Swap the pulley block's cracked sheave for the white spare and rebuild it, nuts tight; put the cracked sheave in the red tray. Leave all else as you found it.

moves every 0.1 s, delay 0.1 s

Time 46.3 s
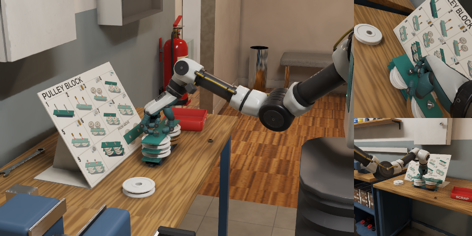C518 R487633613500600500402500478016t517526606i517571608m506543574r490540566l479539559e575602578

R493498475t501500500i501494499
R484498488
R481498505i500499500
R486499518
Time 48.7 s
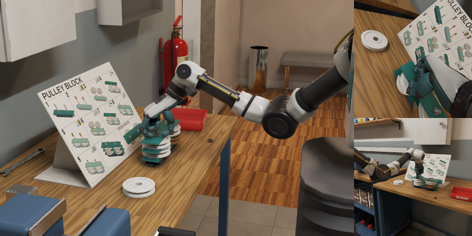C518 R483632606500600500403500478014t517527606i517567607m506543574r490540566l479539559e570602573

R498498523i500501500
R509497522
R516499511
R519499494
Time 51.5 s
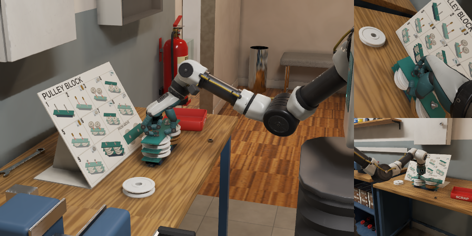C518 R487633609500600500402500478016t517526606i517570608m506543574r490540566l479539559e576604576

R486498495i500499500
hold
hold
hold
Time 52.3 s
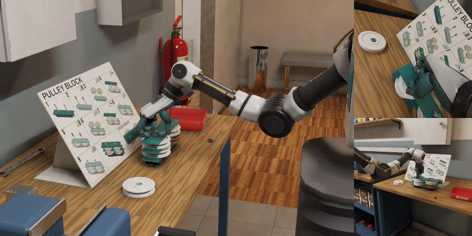C518 R482632607500600500403500478014t518526606i517567608m506543574r490540566l479539559e570602573

R508498522t495502500
R516498511t494503499
R520499494
R515498480
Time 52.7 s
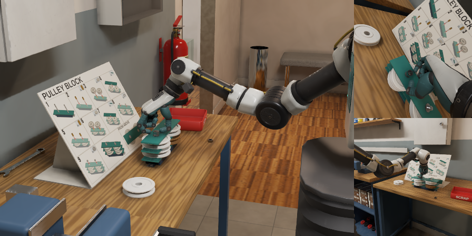C518 R485633614500600500403500478014t517526607i517567608m506543574r490540566l479539559e574601578

R505497473t501500500
R493498477
R483498489
R481498506
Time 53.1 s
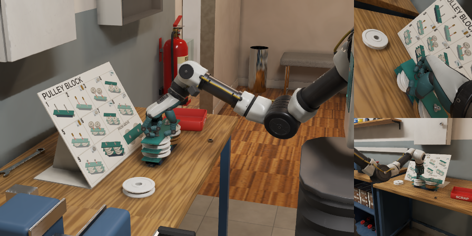C518 R485632606500600500403500478014t517527606i517568608m506543574r490540566l479539559e573603574

R486499517
R499498522
R509497521t496502499
R516499510t495503499
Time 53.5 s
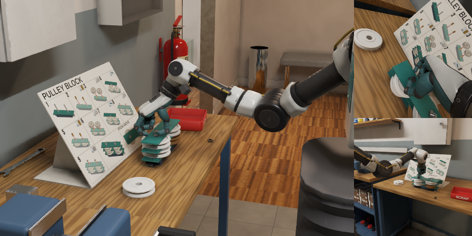C518 R482632613500600500402500478015t519525607i517567608m506543574r490540566l479539559e569598577

R519499494t499501500
R514498480
R506497474t500499500
R500497482
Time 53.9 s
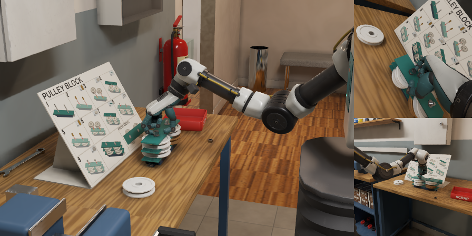C518 R487632610500600500402500478016t517527607i517572609m506543574r490540566l479539559e576604576

R495495497
R492495507
R491496508
hold
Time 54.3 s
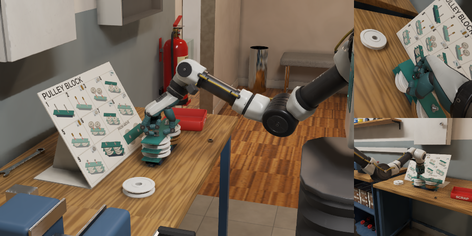C518 R485631609500600500403500478015t517526607i517567608m506543574r490540566l479539559e572601576

R499497500
hold
hold
hold
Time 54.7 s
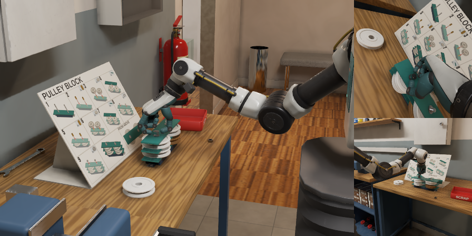C518 R484631610500600500403500478015t517526607i517567608m506543574r490540566l479539559e572601576

hold
R500498499
R499498500
hold
hold
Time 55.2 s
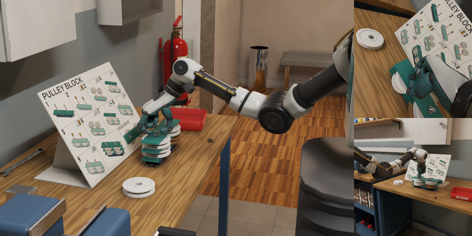C518 R484631611500600500403500478015t517526607i517567608m506543574r490540566l479539559e571600576

hold
Rt501505500i501495500
hold
Ri500495500
Rt500502500i500495500
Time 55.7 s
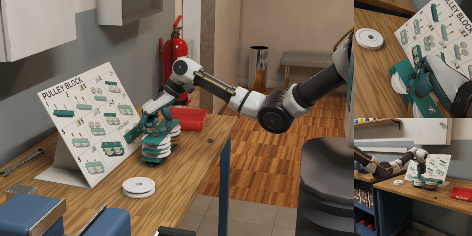C518 R484631611500600500403500478008t518530607i518563608m506543574r490540566l479539559e571600576

Ri501495500
Rt500498500i500499500
R501498498500496501500t500502498i500497498
R501497498500492501500t501506496i501494496m500500497r500500497l500500497
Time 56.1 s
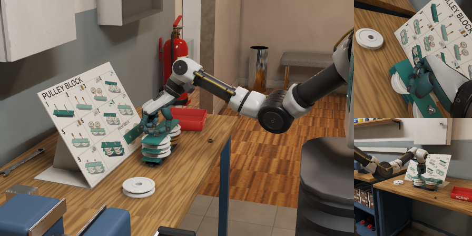C518 R484631611500600500403500477007t518530607i518560608m506543574r490540566l479539559e571600576

R501496499500490500500t501509496i502492495l501500497
R500496499500490500500t501507497m500500497r500500497
R500497498500491500500t500509497i501490496m500500497r500500497l501501498
R501496498501491500500m500500497l501501498
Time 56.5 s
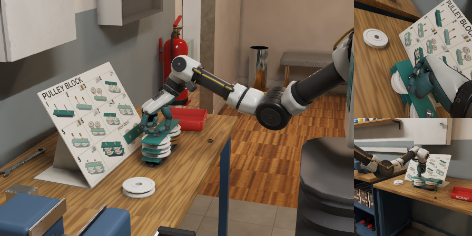C518 R484631610500600500406499466005t518532606i519560608m506544571r490540563l479539557e570598577

R501493499i502490495m500500497r500500497l500500498
R502490499t501509495m500500497r500500497l500500498
R505488495500499500500
R511490490m500500497r500501498l500501498
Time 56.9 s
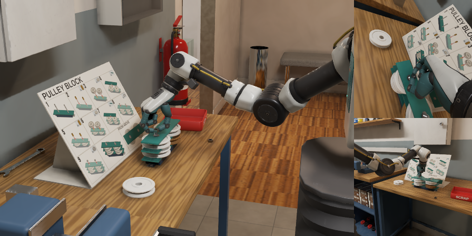C518 R484629610500600500409500458005t518532607i518560609m506544567r490540559l479540554e569596578

R520502482
R528516475
R532525472m500501499r499501499l500501499
R532526471
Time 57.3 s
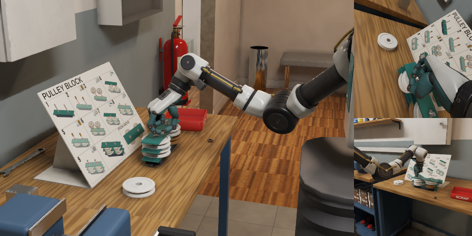C518 R491630604500600501409500458005t518532606i519560609m506544564r490541557l479541552e578603578

R533527471
R531527471m500501499r500502499
R528527475
R522525480
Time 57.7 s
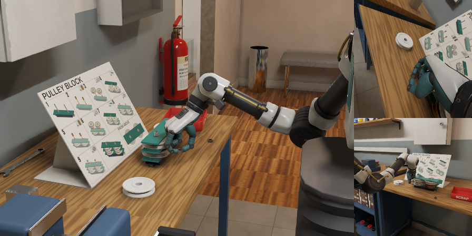C518 R505643592499600500409500458005t518532606i519560609m506545563r490542556l478542551e599615574

R513523488
R505520494
R501512498
R500504499
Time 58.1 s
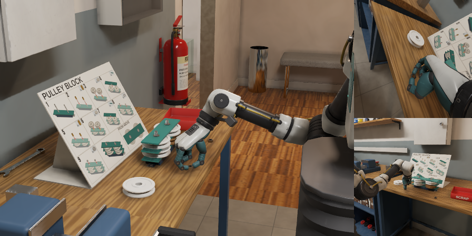C518 R510652588499600500409500458005t518532606i519560609m506545562r490543556l478542551e604617571

R500499500
hold
hold
R500500499
R500501499
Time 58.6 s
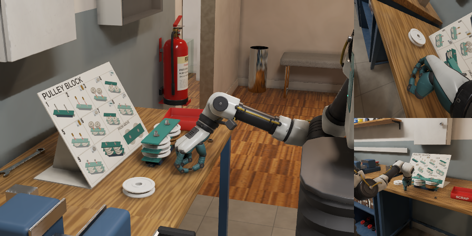C518 R510653588500600500409500458005t518532606i519560609m506545562r490543556l478542551e603617571

R500501499
R501500499
R501500499
hold
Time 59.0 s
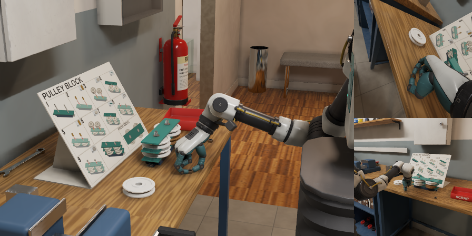C518 R510654588500600500409500458005t518532606i519560608m506545562r490543556l478542551e603617570

hold
R500499499t500504498i500495497
Rt499500500i500499500
Rt500498500i500502500
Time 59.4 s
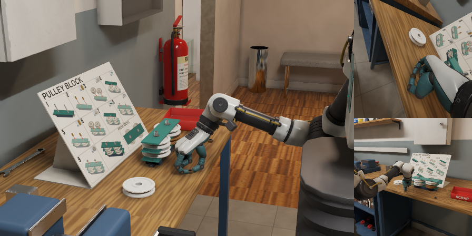C518 R510654588500600500409500458006t518532607i518560608m506545562r490543556l478542551e603617570

Rt500495500i500504500
Rt500493500i500509500m500499503r500499502l500499501
Ri499508500m500499506r500500504l500498504
Rt499499500i498507500r500499503l500499503
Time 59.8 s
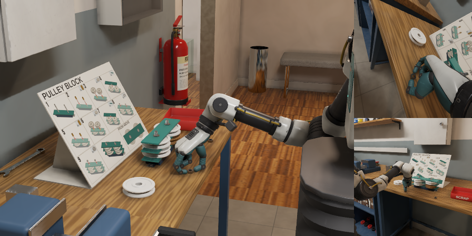C518 R510654588500600500409500458016t518525607i518567608m506544566r490542558l478540553e603617570

Rm500500506r500498506l501499505
Ri499502500m500500505r500498505
Rm500499505r500499505l501499504
R500494499i500499500r500500502l500500502
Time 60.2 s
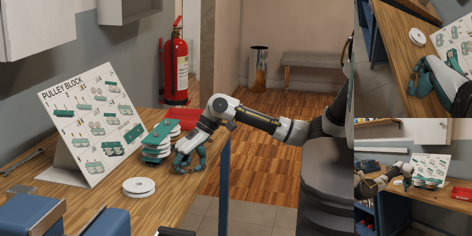C518 R510654588500600500409500458016t517526607i517570607m506544573r490540564l479539558e603618570

R500485499r500500502
R500478499i500498500r500500501l500500501
R501477499i500498500
R501482498
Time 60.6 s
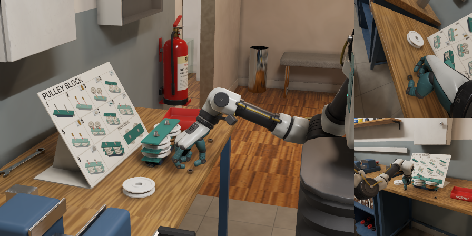C518 R510647588500600500409500458015t517526607i517569608m506543574r490540566l479539560e603616573

R500490498
hold
hold
hold
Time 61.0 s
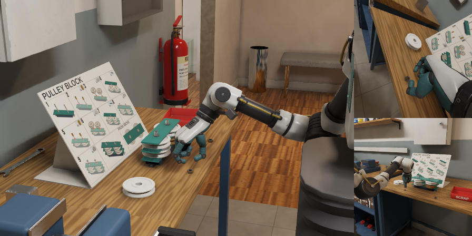C518 R510645588500600500409500458015t517526607i517568608m506543574r490540566l479539560e603616573

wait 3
Rt500499501i500501502m500500501
Rt501494509i500508511m499501512
Rt501481516i502522517m498510532
Rt500470515i502532513m499539546
Rt498471507i505526504m501559535
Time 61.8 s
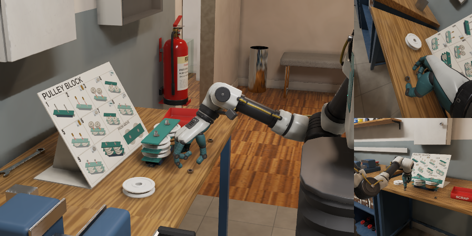C518 R510645588500600500409500458053t518507623i518593626m504556610r490540566l479539560e603616573

Rt498481500i506512499m502543516
Rt498492498i504504499m502524501
Rm500510499
hold
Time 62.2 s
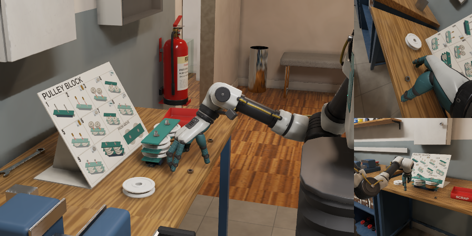C518 R510645588500600500409500458096t516489623i523605624m506602625r490540566l479539560e603616573

Rm500503500
R500493500t500515501i500489501m500487500
R500481500t500517501i500488501m500487500
R499468502i500487500m500488500
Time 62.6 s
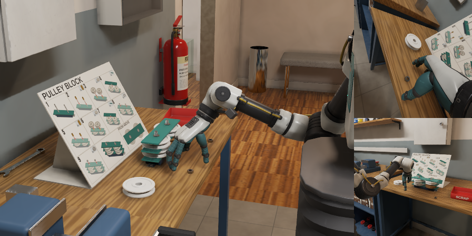C518 R510642588500600500409500458080t515500624i523596626m506595625r490540566l479539560e603615575

R496460505i500496500
R493460510500503500500t500502500m500499500
R490465515500507500500i500497500m500497500
R489473518500511500500
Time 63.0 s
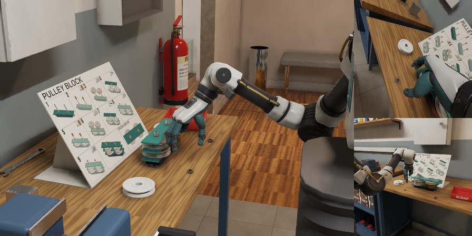C518 R508629591499600500408500460071t515505624i523592626m506591625r490540566l479539560e600611579

R488480520500515500500
R486485522500518500500
R484489525500520500500
R483492527500520500500t500499500
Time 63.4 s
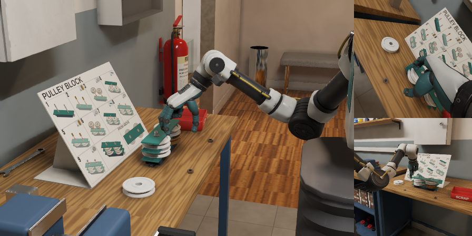C518 R502621602500600500401500485068t515506624i523588625m506588625r490540566l479539560e592607581

R483494529501519500500
R482495531501519500500
R481496531501519500500
R483497528501518500500
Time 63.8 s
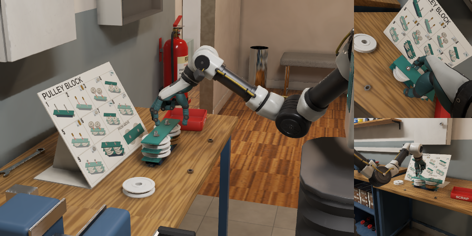C518 R495620613500600500400500508068t515505624i523588625m506588625r490540566l479539560e585605580

R486501523501517500500
R490507517501513500500
R494516511501507500500
R497522506
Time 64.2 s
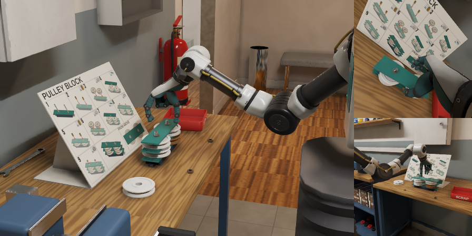C518 R489623623501600500404501529068t515505624i523588625m506588625r490540566l479539560e576602577

R499523501
R500517499
R501508498
hold
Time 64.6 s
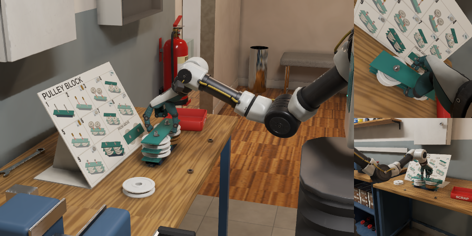C518 R488631623501600500404501530068t515505624i523588625m506588625r490540566l479539560e576604576

hold
hold
Rt500506500i500495500m500495500
hold
Rt500506500i500495500m500495500
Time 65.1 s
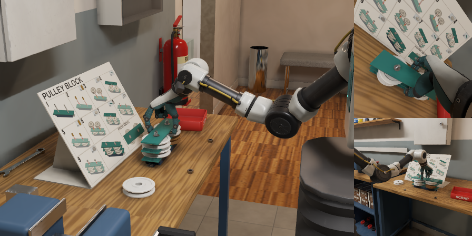C518 R489631623500600500404500529060t516509624i523584625m506585625r490540566l479539560e577604576

Rt499505500i500495500m500495500
Rt499505500i500495500m500495500
Rt500504500i501500500m501500500
Rt500504500i500498500m500498500
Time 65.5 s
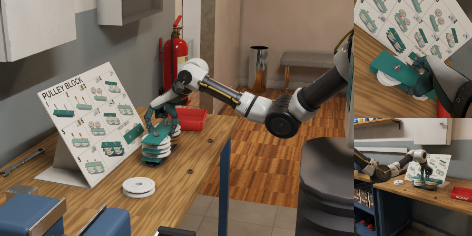C518 R488631623500600500404500529054t515513624i524582625m506582625r490540566l479539560e577604576

Rt501518498i499491499m500491498r500500498l500500498
Rt502529494i499484498m499484496r500500497l501500497
Rt503533491i499482497m499482495r500500497
Rt503534491i499481497m499481495r500500497l501501497
Rr500500497
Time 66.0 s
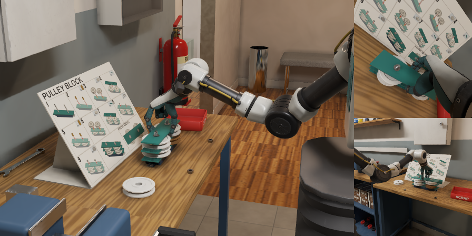C518 R489631623500600500404500529050t515516624i524581625m506581625r490540563l479539557e577604576

Ri498481497r500500497l500500498
Rr500500497l500500498
hold
Rr500501497l500501498
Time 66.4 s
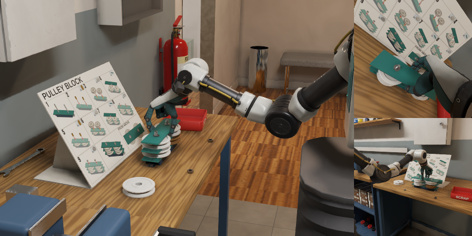C518 R489631623500600500404500529050t515515624i523580625m506580625r490540559l479540554e577604576

hold
hold
Rr500501499l500501499
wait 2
R501488498r499501499
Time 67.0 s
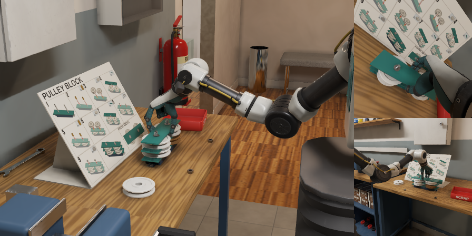C518 R489631623500600500404500529050t515515624i523580625m506580625r490542557l478542551e577604576

R501478499
R502468500
R504467500
R510469503
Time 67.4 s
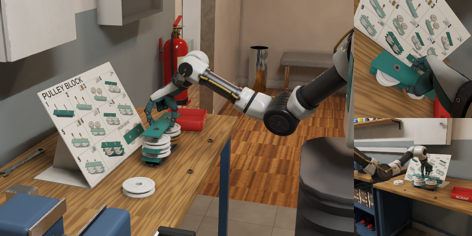C518 R489622624500600500404500529050t515515625i523580625m506580625r490542556l478542551e576602578

R517478509
R528493517
R536508522
R541516524
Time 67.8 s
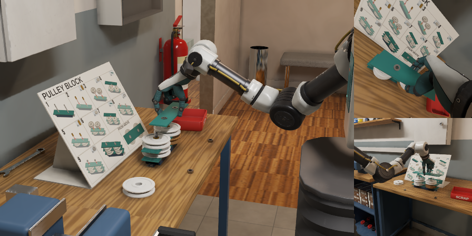C518 R499620630501600500404500529050t516515625i523580625m506580625r490542556l478542551e586601586

R541517524
R541518524
R541518524
R540518524
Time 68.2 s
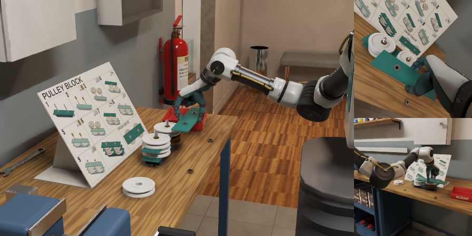C518 R513627639500600500404500529050t516515625i523580625m506580625r490542556l478542551e602598593

R539518523500500501500
R533521519
R525523514
R513523506t502535490m500483496r500501500
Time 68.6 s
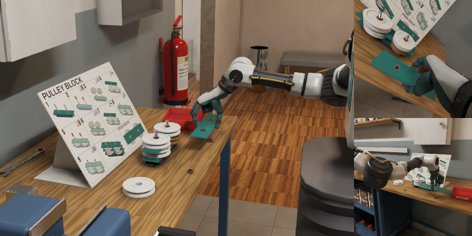C518 R528637648500600500404500529050t516515625i523580625m506580625r490542556l478542551e619590600

R506520502
R501512498
R500503498
hold
